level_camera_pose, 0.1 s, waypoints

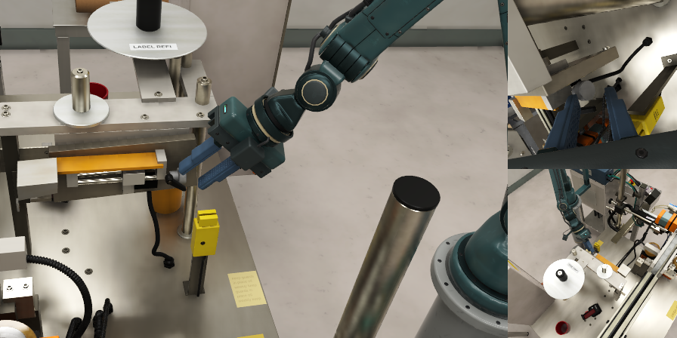R 5 604 683, -66 75 -3, 75 66 4, 29. Camera 829, 9 65 76, 99 -14 0
R501651421434575497575566504029

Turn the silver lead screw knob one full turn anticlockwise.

R501651423435576498576565504029
